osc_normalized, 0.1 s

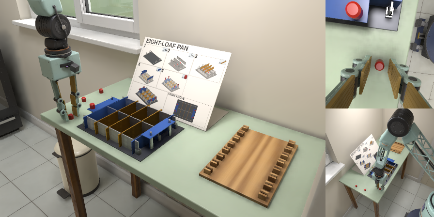R 598 80 29, 0 0 -100, -100 0 0, 38. Base. Camera 106 -791 542, 69 55 -47, 62 -78 -1

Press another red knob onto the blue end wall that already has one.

[0.000, 0.000, 0.000, 0.000, 0.000, 0.000, 1.00, 0.000, 0.000, 0.000]
